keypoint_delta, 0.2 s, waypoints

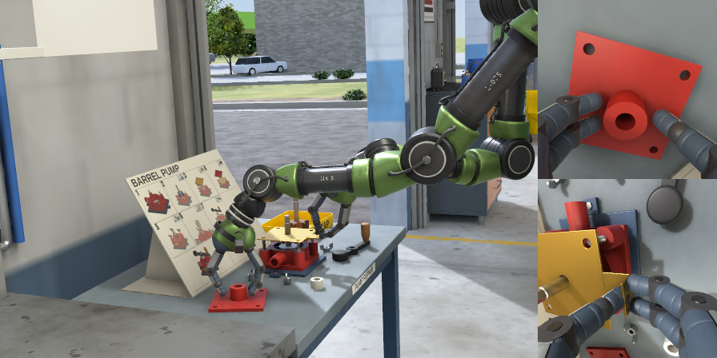R 103 450 1640, -37 91 17, 84 41 -37, 0, tips 0 -7 145, 12 8 145, -12 8 146. L -96 514 1446, 0 100 0, -100 0 -10, 45, tips 0 32 145, 12 -31 146, -12 -31 147. Camera 546, -1 19 98, 100 6 0

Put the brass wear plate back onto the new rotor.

R502514500498499501497499501t500526482i500479489m500478488 L500500500496500500505500501t500500500i500500500m500500500
